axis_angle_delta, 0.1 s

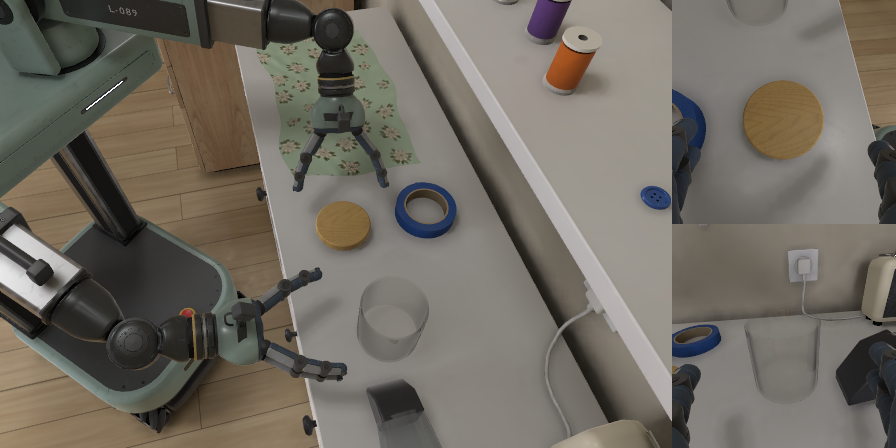R 687 10 907, 71 68 -21, 69 -72 -1, 126, tips 0 -75 146, 12 74 147, -12 74 147. L 574 254 893, 33 -43 -84, -81 -59 -1, 126, tips 0 75 145, 12 -74 147, -12 -74 147. Camera 831 -211 1550, -28 48 -83, 86 51 1

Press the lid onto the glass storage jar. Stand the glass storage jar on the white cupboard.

right position: 0.1 0.3 -1.0; rotation: -0.73 -0.63 0.28 0.7
left position: 0.3 0.0 -0.9; rotation: -0.62 0.26 0.74 0.9
